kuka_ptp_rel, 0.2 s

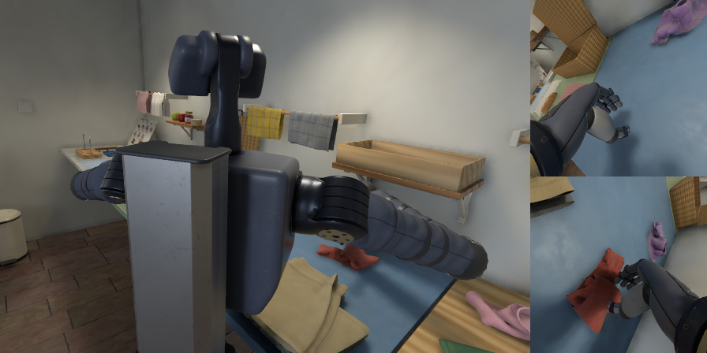R joints 45 58 -48 112 61 -72 -29, 522 -279 71, 22 -39 -90, 43 86 -27, 39, tips 15 20 125, 21 74 126, 4 74 125, -13 75 122, -28 77 110. L joints 54 62 -62 125 38 -79 66, 509 253 97, 4 1 -100, -99 -11 -4, 38, tips 15 -20 124, 21 -73 125, 4 -73 125, -13 -74 121, -28 -76 109. Torso joints 656. Base. Camera -454 -217 556, 93 24 -27, 27 -96 5

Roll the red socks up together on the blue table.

R: PTP_REL {A1 -4.12, A2 4.16, A3 3.05, A4 0.66, A5 4.59, A6 7.88, A7 -1.46}
R: GRIP(67.3)
R: SET_thumb({thumb_x 0.0, thumb_y -4.5, thumb_z 0.1})
R: SET_index({index_x 0.0, index_y 4.2, index_z 0.0})
R: SET_middle({middle_x 0.0, middle_y 5.4, middle_z 0.1})
R: SET_ring({ring_x 0.0, ring_y 4.4, ring_z 0.0})
R: SET_little({little_x 1.4, little_y 2.8, little_z 0.7})
L: PTP_REL {A1 -0.03, A2 0.03, A3 0.00, A4 -0.09, A5 0.03, A6 0.11, A7 -0.06}
L: GRIP(38.6)
